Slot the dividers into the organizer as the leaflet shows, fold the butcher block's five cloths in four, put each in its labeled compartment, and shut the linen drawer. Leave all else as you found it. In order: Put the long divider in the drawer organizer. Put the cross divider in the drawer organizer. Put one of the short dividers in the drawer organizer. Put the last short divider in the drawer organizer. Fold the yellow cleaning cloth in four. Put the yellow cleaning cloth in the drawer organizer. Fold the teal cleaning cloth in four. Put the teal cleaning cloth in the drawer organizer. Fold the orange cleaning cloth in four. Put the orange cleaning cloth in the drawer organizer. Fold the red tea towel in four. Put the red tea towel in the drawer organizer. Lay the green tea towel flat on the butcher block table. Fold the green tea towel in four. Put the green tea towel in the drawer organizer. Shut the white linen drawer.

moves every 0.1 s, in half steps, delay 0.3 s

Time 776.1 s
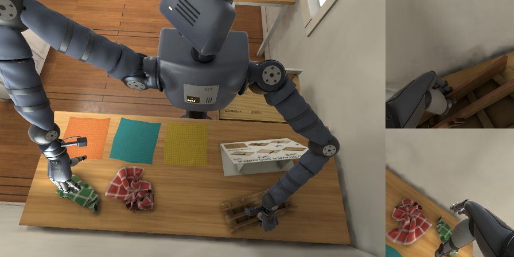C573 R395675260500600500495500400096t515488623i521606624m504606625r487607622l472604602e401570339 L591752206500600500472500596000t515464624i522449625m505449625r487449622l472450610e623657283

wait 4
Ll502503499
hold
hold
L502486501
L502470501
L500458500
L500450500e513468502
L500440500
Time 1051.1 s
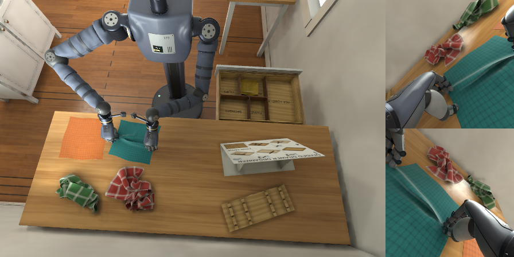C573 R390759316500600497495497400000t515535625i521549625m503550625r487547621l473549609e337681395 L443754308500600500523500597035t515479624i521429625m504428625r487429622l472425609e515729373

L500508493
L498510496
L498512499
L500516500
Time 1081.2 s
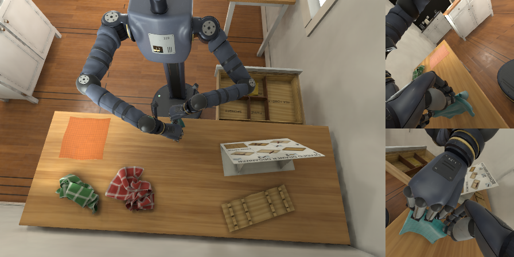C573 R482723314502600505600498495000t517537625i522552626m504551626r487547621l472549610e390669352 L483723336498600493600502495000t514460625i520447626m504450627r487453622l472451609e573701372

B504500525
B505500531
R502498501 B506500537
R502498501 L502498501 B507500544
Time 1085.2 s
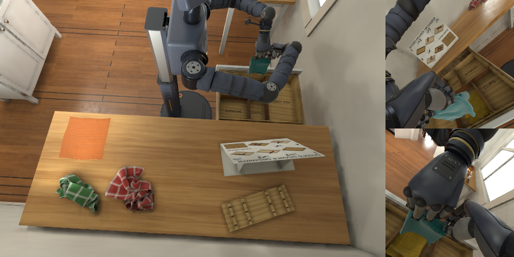C573 R623723435495600502506498600000t517539625i522552626m504549625r487547621l472549610e584669344 L601723436507600497507502600000t514459625i520447626m504450627r487453622l472451609e567701527

hold
hold
B500500500
hold
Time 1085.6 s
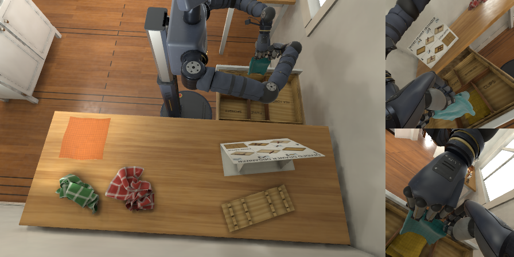C573 R623723435495600502506498600000t517539625i522552626m504549625r487547621l472549610e584669344 L601723436507600497507502600000t514459625i520447626m504450627r487453622l472451609e567701527

hold
hold
hold
hold
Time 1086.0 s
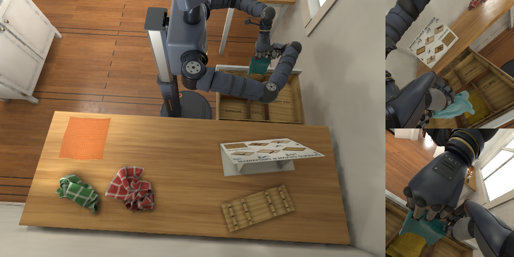C573 R623723435495600502506498600000t517539625i522552626m504549625r487547621l472549610e584669344 L601723436507600497507502600000t514459625i520447626m504450627r487453622l472451609e567701527

hold
hold
hold
hold
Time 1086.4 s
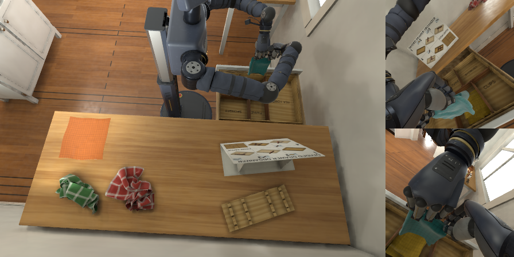C573 R623723435495600502506498600000t517539625i522552626m504549625r487547621l472549610e584669344 L601723436507600497507502600000t514459625i520447626m504450627r487453622l472451609e567701527

hold
hold
hold
hold
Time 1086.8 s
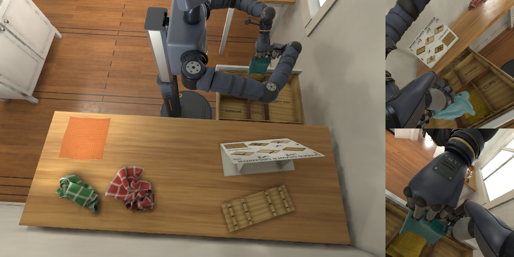C573 R623723435495600502506498600000t517539625i522552626m504549625r487547621l472549610e584669344 L601723436507600497507502600000t514459625i520447626m504450627r487453622l472451609e567701527

hold
hold
R502502508 L502502508
R504506519 L504506519
R505510528 L505510528
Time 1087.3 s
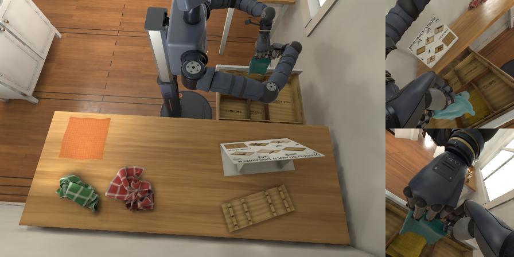C573 R623723435495600502506498600000t517539625i522552626m504549625r487547621l472549610e584669344 L601723436507600497507502600000t514459625i520447626m504450627r487453622l472451609e567701527

R507512533 L507514533
R508516542 L507516541
R509518544 L508516546
R509518547 L510518550500498500500
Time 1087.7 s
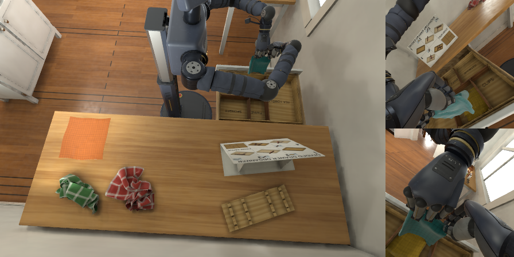C573 R624725439495600502506498600000t517539625i522552626m504549625r487547621l472549610e584670347 L602724440507600497507502600000t514459625i520447626m504450627r487453622l472451609e565701529

R510518550501498498500 L511518551
R511522548e502510554 L509522547
R509526544 L508526542
R507532533 L507534533
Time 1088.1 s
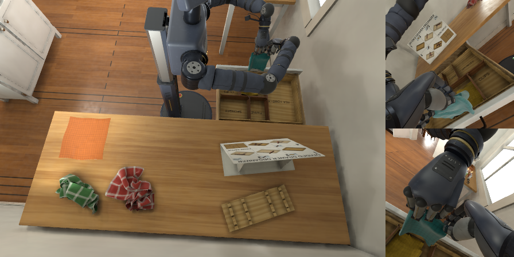C573 R626728449495600502506498600000t517539625i522552626m504549625r487547621l472549610e586673357 L604728450507600497506502600000t514459625i520447626m504450627r487453622l472451609e560700535

R506538523 L505538525
R504546512 L501546513
R502550504 L501552503
R499552494 L500552493
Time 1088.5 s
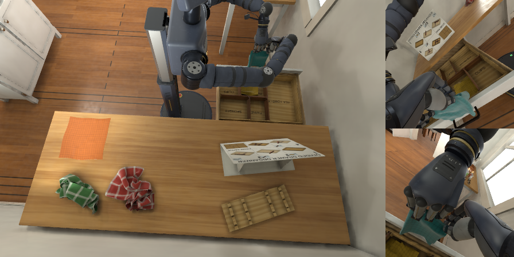C573 R628735457495600502505498600000t517539625i522552626m504549625r487547621l472549610e586676368 L606734459507600497506503600000t514459625i520447626m504450627r487453622l472451609e554700539

R498550484e493540493 L498548484
R499546473 L498544474
R499542466 L498544467
R498540463 L497542464
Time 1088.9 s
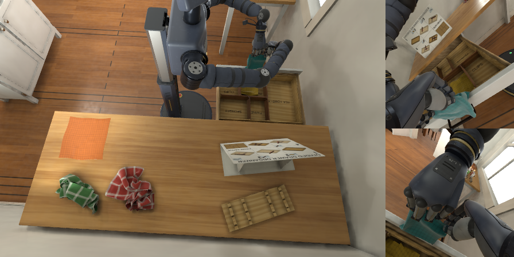C573 R628745458495600502505498600000t517539625i522552626m504549625r487547621l472549610e585683371 L606745459507600497506502600000t514459625i520447626m504450627r487453622l472451609e552703539

R498542463 L497540462
R497540462 L497538462
R498538460 L497538462
R499536458 L496536459
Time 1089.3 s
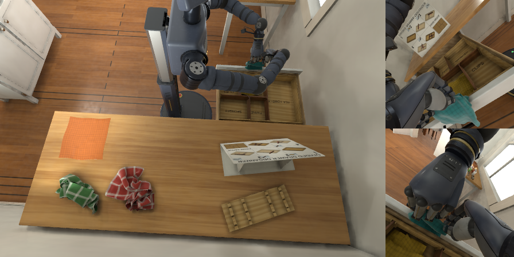C573 R628755451496600502505498600000t517539625i522552626m504549625r487547621l472549610e583690366 L606754452507600497506502600000t514459625i520447626m504450627r487453622l472451609e553708535

R497534457 L496536456
R497532455 L497534455
R498532453e494510469 L497532455
R497532455 L497532455
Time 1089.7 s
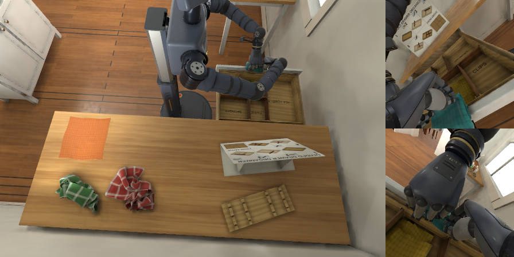C573 R627763442496600502505498600000t517539625i522552626m504549625r487547621l472549610e581695360 L605762443507600497506502600000t514459625i520447626m504450627r487453622l472451609e555714529

R499532456 L497532455
R499534456 L496534456
R499536456 L497534457
R497538457 L496536459
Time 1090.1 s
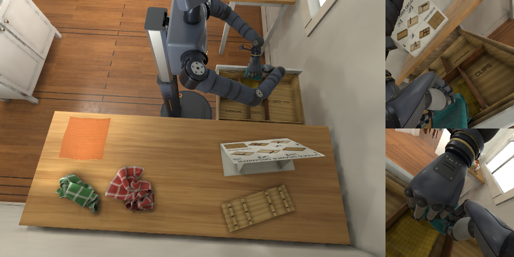C573 R627770433496600502505498600000t517539625i522552626m504549625r487547621l472549610e580698353 L605770434507600497506502600000t514459625i520447626m504450627r487453622l472451609e557719522

R498538460 L496538459
R498538460 L498538460
R498538460 L497538462
R497534464 L496534466
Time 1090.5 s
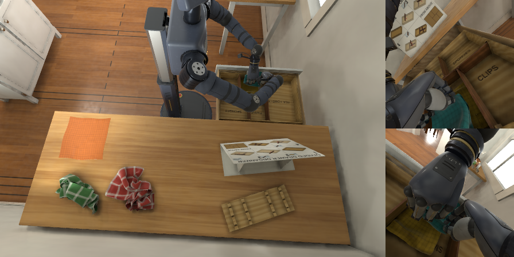C573 R626779422496600502506498600000t517539625i522552626m504549625r487547621l472549610e576703347 L604778423507600497506502600000t514459625i520447626m504450627r487453622l472451609e559725512

R498528470 L497528469
R500524476 L498522474
R501518481 L499520480
R500514486 L499516487
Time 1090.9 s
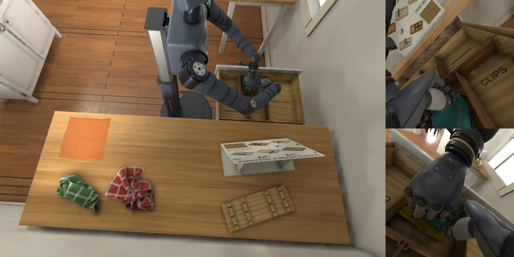C573 R626785415495600502505498600000t517539625i522552626m504549625r487547621l472549610e574707345 L604785417507600497506502600000t514459625i520447626m504450627r487453622l472451609e559727506

R499510490 L499510490
R500506493 L499504494
Re504494501
R500500500
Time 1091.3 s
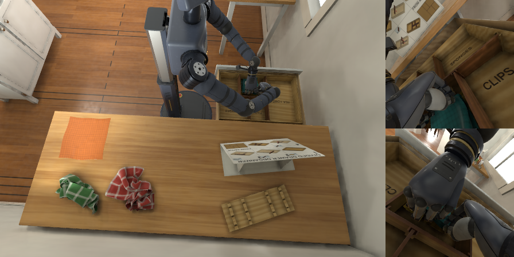C573 R626789411495600502505498600000t517539625i522552626m504549625r487547621l472549610e572709344 L604789413507600497506502600000t514459625i520447626m504450627r487453622l472451609e559729502

hold
hold
hold
R500502500t499513495i498493497m500499498r500501501l500502500 L500502500t502485495i500508497m500505497r500499500l500499500
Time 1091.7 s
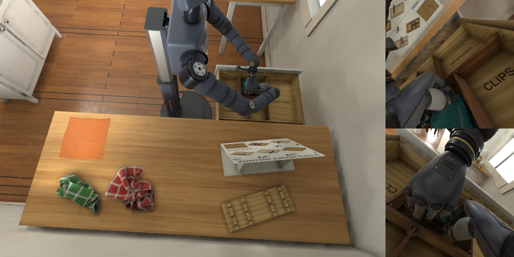C573 R626790411496600502505498600000t517539625i522552626m504549625r487547621l472549610e572708344 L604789412507600497506502600000t514459625i520447626m504450627r487453622l472451609e559730501

Rt499504498i499500499m500505500r500508501l499506500 L499504502t502495497i500500498m500497498r500492500l498493500
R501504503t498494499i499511500m500512500r499515501l499515500 L499504502t501507499i501492499m500488500r500486500l499486500
Rt499490500i500513500m500513500r500513500l500513500 L499504504t501512500i500490500m500488500r500488500l500484500
R500500507t499489501i500511500m500511501r501508499l500510500 L499500504t500514500i500489500m500487500r500492499l501490500
R500498507t499494501i500504500r501505499l501506500 L501498503t500507500i500495500m500489499r500494500l501495500
R499492504 L499492502m500491499
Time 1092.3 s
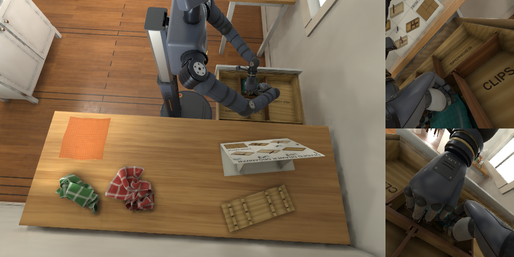C573 R626790411496600502505498600000t516539624i521555625m504554625r487554622l472555610e572709344 L604790413507600497506502600000t515459624i521445625m504447625r487446622l471444609e559730501

R499486502 L499484502
R501478503 L500476500r500499500e511488509
R499470504 L502468501m500502501
R501458503m500499500 L501458503m500504501
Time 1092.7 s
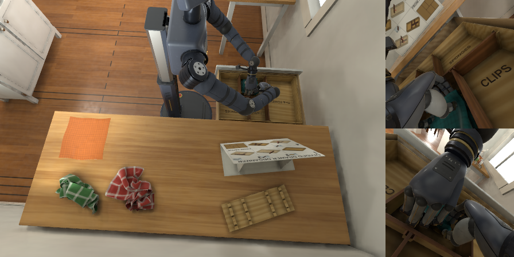C573 R626790413496600502505498600020t515529625i521565626m504565626r488564621l473566610e572709345 L604790414507600497506503600021t515471624i521435625m504435624r487436622l472434609e559729502

R499446502 L499448504
R499434504 L501434506
R499426504e514456476 L501426506m500501500
R499420504 L499420509
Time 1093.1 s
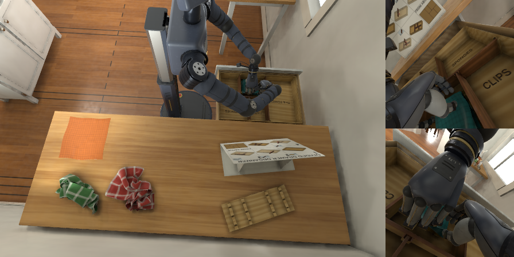C573 R626782413496600502505498600020t515529625i521564625m504564626r488564621l473567610e574704341 L604782414507600497506502600021t515471624i521436625m504434625r487435622l472433610e561726505

R499416504499500502500 L495416511
R497414508 L492416519
R494416508e508452484 L487418527
R495422511e508454488 L484422535
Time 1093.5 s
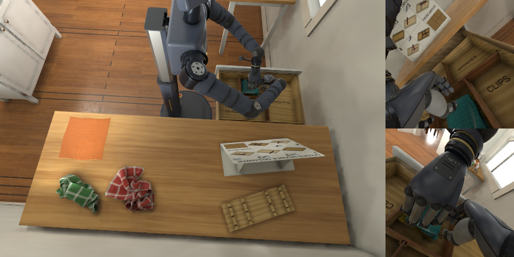C573 R626768414496600502506498600020t515529625i521564625m504564626r488564621l473567610e576697336 L604768416507600497506502600021t515471624i521436625m504435625r487435622l472433610e564723508

R495428511e507460493 L480428540
R495440511e504466493 L482440538
R495450511 L484452535
R494464508 L487464527
